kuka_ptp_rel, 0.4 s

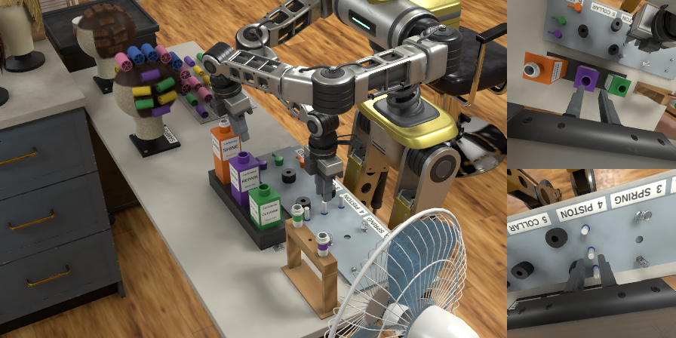R joints 79 -10 -112 90 -101 71 -76, 289 114 854, 0 -1 -100, 0 100 -1, 25. L joints 91 10 -89 75 -80 95 -112, 452 4 1027, -17 0 -98, -5 100 1, 28. Torso joints 469. Base. Camera 1038 1428 1979, -32 -76 -57, -90 44 -7

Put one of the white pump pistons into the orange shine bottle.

R: PTP_REL {A1 -0.38, A2 -0.24, A3 -0.29, A4 -0.64, A5 -0.18, A6 -0.27, A7 -0.24}
